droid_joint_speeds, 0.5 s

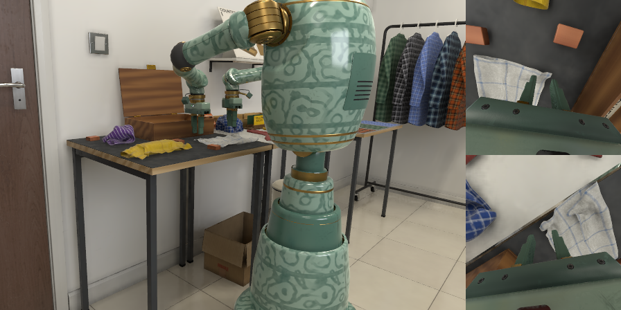R joints 75 29 -88 80 105 -95 10, 508 -159 863, -5 2 -100, -94 33 6, 34. L joints 78 11 -96 67 106 -89 -7, 516 51 849, -4 -1 -100, 100 -1 -4, 28. Torso joints 358. Base. Camera -597 1108 1094, 64 -74 -22, -75 -66 4

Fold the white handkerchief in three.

[-0.04, -0.01, 0.04, 0.01, -0.11, 0.00, -0.55, 0.69, 0.00, -0.03, -0.01, -0.04, -0.07, 0.03, 0.00, 0.74, 0.000, 0.000, 0.000, 0.000]
